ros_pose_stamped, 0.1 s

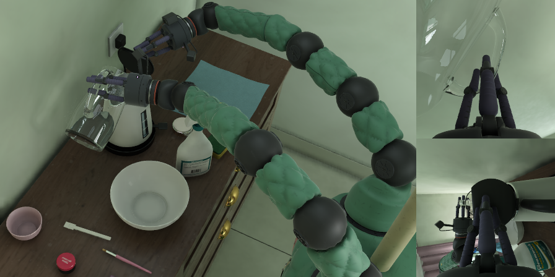R 790 -271 1093, 51 84 -16, 43 -42 -80, 22. L 808 -49 1159, 97 24 -8, -23 96 14, 28. Camera 185 860 2338, 19 -59 -78, -90 -42 10
right_pose: {position: {x: 0.7900, y: -0.2710, z: 1.0925}, orientation: {x: -0.762, y: -0.030, z: -0.357, w: 0.540}}
right_gripper: {position: 0.0219}
left_pose: {position: {x: 0.8080, y: -0.0490, z: 1.1593}, orientation: {x: -0.039, y: 0.733, z: 0.130, w: 0.666}}
left_gripper: {position: 0.0279}

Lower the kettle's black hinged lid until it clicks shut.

right_pose: {position: {x: 0.7903, y: -0.2709, z: 1.0910}, orientation: {x: -0.763, y: -0.030, z: -0.357, w: 0.538}}
right_gripper: {position: 0.0004}
left_pose: {position: {x: 0.8082, y: -0.0422, z: 1.1564}, orientation: {x: -0.055, y: 0.738, z: 0.114, w: 0.663}}
left_gripper: {position: 0.0000}
